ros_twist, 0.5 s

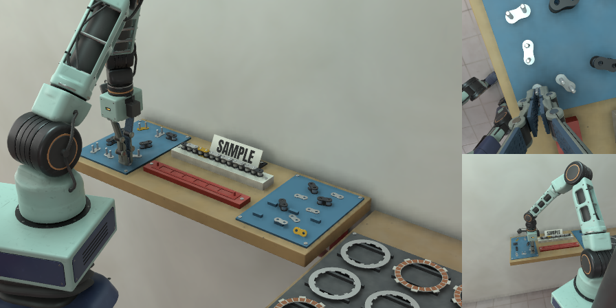R 486 37 908, 0 0 -100, 93 -38 0, 5. Base. Camera -1154 -693 1846, 85 23 -47, 26 -97 0

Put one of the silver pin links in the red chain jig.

twist: {linear: {x: -0.012, y: -0.068, z: 0.072}, angular: {x: 0.00, y: 0.00, z: 0.00}}
gripper: {position: 0.005}
cmd_vel: {linear: {x: 0.000, y: 0.000}, angular: {z: 0.000}}
